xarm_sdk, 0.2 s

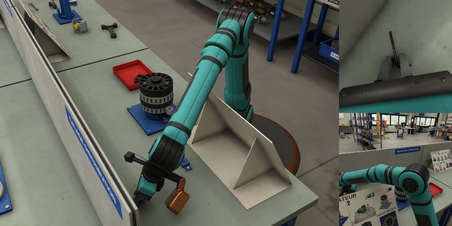R 665 487 22, 39 -19 -90, -42 -91 0, 20. Base. Camera 765 1186 894, -23 -76 -61, -96 29 -1
arm.set_servo_cartesian([665.4, 487.2, 21.6, 179.8, -25.7, -25.1])
arm.set_gripper_position(153)
base.move(0.0, 0.0, 0.0)

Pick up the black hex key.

arm.set_servo_cartesian([664.9, 487.3, 14.4, 179.8, -25.7, -25.0])
base.move(0.0, -0.1, 0.0)
